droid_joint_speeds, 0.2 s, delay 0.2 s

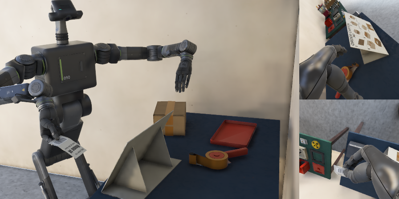R joints 65 63 -60 105 50 -73 -141, 573 -376 1097, 97 -5 -24, -24 -13 -96, 0, tips 15 40 124, 24 50 126, 6 50 124, -10 43 56, -22 42 51. L joints 65 74 -52 87 112 -78 -51, 448 404 1098, 2 -3 -100, -49 87 -3, 96, tips 15 23 117, 21 -117 118, 4 -117 119, -12 -118 115, -28 -112 97. Torso joints 377. Base. Camera 1649 -885 1592, -71 63 -30, 67 74 -4

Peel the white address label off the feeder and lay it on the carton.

[0.00, 0.00, 0.00, 0.00, 0.00, 0.00, 0.00, 1.00, 0.000, 0.000, 0.000, 0.000, 0.000, 0.000, 0.000, 0.000, 0.000, 0.000, 0.000, 0.000, 0.000, 0.000, 0.000, 0.00, 0.00, 0.00, 0.00, 0.00, 0.00, 0.00, 0.00, 0.213, -0.184, 0.001, 0.013, -0.056, -0.033, 0.000, -0.055, -0.012, -0.007, -0.030, -0.012, 0.000, 0.000, 0.000, 0.000, 0.000, 0.000, 0.00]
